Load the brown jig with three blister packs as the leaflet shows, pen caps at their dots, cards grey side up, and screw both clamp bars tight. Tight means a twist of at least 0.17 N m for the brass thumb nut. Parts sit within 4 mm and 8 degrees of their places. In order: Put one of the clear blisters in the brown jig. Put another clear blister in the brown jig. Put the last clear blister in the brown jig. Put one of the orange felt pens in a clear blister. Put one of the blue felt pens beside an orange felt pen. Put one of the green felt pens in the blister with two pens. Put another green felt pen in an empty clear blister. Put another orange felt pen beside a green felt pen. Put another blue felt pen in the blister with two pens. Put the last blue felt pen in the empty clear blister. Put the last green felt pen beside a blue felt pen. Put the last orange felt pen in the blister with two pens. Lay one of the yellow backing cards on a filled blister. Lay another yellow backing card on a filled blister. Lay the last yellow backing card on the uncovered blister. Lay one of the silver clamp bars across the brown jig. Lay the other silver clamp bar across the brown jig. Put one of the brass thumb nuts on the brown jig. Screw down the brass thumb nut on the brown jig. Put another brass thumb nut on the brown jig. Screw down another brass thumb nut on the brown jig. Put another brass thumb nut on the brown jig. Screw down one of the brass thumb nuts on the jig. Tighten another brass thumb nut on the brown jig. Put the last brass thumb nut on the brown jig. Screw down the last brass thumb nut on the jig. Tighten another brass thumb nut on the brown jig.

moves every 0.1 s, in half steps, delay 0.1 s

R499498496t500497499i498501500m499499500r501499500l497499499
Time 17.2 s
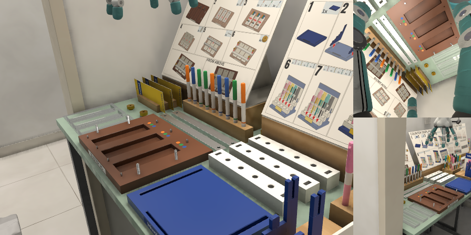C523 R485514428500600500443500582158t500410647i585472647m553573647r447573647l415472647e415395380

Rt500483490i495502501m497495501r503495501l487496493
Rt500478486i493502502m490486505r504494502l486496492
Rt500479485i492502502m490486505r504494502l487496493
Rt500485488i493502501m490486503r504494501l488496491
Rt500492493i495502500m490486502l490496492
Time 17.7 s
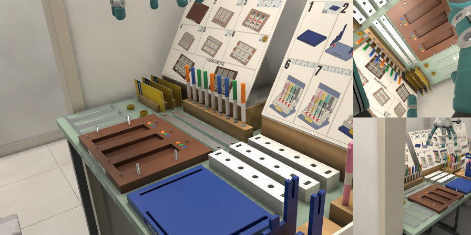C523 R485514428500600500443500582158t500387632i578475649m544560651r451567649l400468639e415395380

Ri495502500m490486501r503496500l492497493
Ri495502500m490486500r503496500l493498494
Ri494502500m490486500r504496500
Ri494502500m490486499r504496500
Ri494502500m490486498r503496500
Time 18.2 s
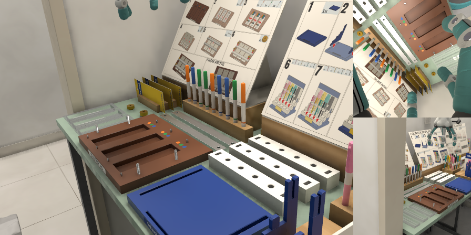C523 R485514428500600500443500582145t500382627i569478649m529540652r457560649l389464630e415395380

Ri495502499m490487497r503495499
Ri495502499m490487496r503496499
Ri495501499m490487495r503496499
Ri495501499m491487494r503496499
Rm491488493r503496499
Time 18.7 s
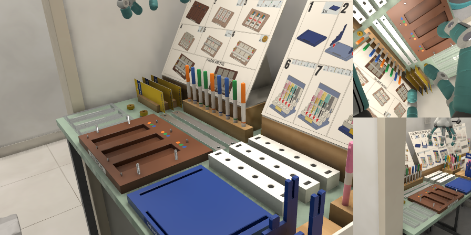C523 R485514428500600500443500582125t500382627i562480648m516522648r461554648l389464630e415395380

R499498496m491488492
Rm492489492
Rm492489491
R497498496m493489490
Rm493490490
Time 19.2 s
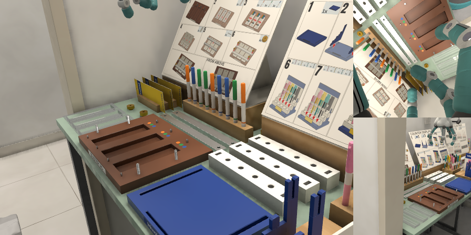C523 R485514428500600500443500582106t500382627i558481647m502503635r464550647l389464630e415395380

R495500497500506500500m493491489
R481512498500526498500m494491489
R465526501497546495500m494492488
R455532501497554495500m495493488
R455530501497556495500m495493487
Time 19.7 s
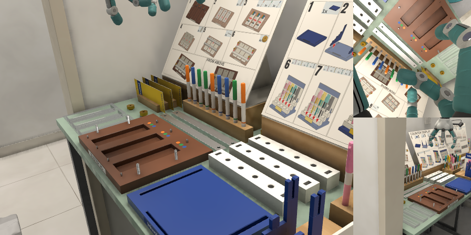C523 R480518428502600498463503593113t500382627i558481647m492489619r464550647l389464629e414395380

R457530501497556495500m495494487
R462528502497552496500m497496489
R478516501498530498500m498498491
R493504497500510500500m500499493
Rm500500494
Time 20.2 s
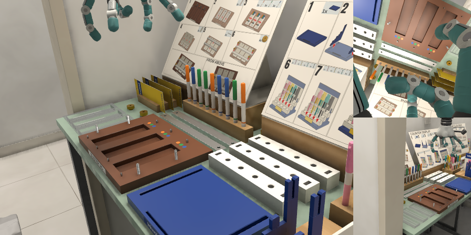C523 R472524429504600494502506600118t500382627i558481647m487483603r464550647l389464629e412395381

Rm500500495
Rm500501495 B500501500
Rm500501496 B499507499
B498517497
B497529495
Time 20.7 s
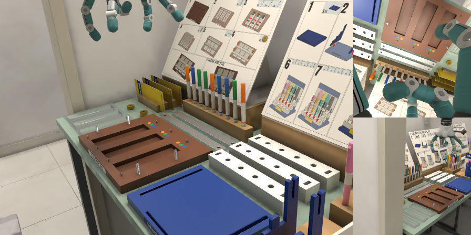C523 R471524430504600495503505600118t500382627i558481647m487483594r464550647l389464629e412395382

B497539494
B496547493
B496552491
B495554491
B495554491
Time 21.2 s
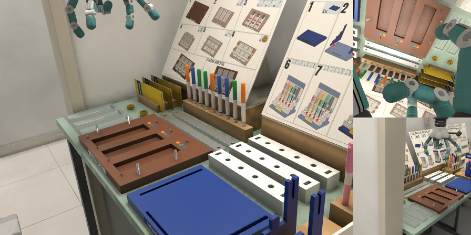C523 R458524446504600494505505600118t500382627i558481647m487483594r464550647l389464629e399395398

B495551491
B496546492
B497538494
B498529496
B499517497
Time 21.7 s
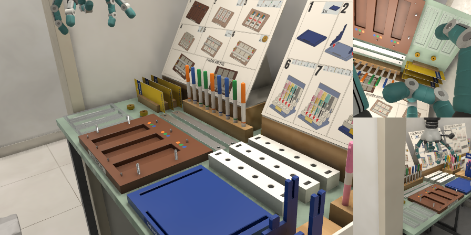C523 R444524463504600494508506600118t500382627i558481647m487483594r464550647l389464629e383395417

hold
hold
hold
hold
hold
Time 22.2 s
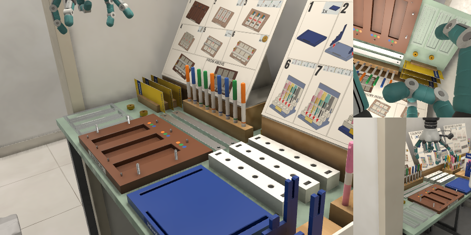C523 R444524464503600494509505599118t500382627i558481647m487483594r464550647l389464629e381395420

hold
hold
hold
hold
R500506498e500508500
R500516498e500518500
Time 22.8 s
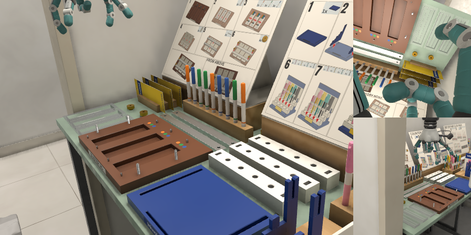C523 R443524465504600494509505599118t500382627i558481647m487483594r464550647l389464629e381395421

R499526496e500528500
R499534496e500536500
R499544496e502542502
R500550498e505544505
R500548498e505544503
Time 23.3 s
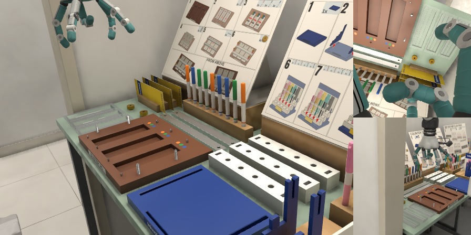C523 R443534465503600494509505599118t500382627i558481647m487483594r464550647l389464629e381403421

R500542498e500542500
R499540496e500542500
R499540496e500542500
R499542496e500542500
R500538498e498542498
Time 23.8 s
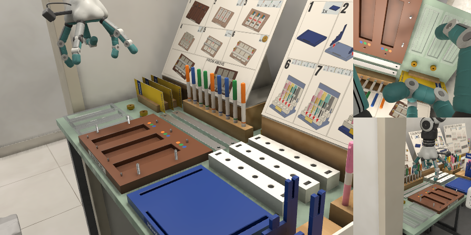C523 R443546465503600494509505599118t500382627i558481647m487483594r464550647l389464629e382414421

R500538498e498542498
R500540498e500542500
R499540496e500542500
R500540498e500542500
R500542498e500542500
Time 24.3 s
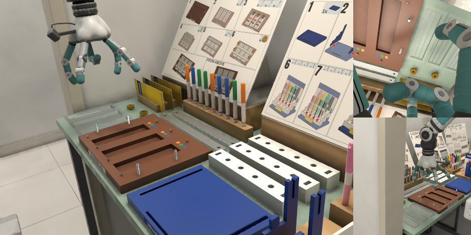C523 R443557465503600494509505599118t500382627i558481647m487483594r464550647l389464629e382426421

R500542498e500542500
R499540496e500542500
R499540496e500540500
R498538498e500540500
R498538498e498540500
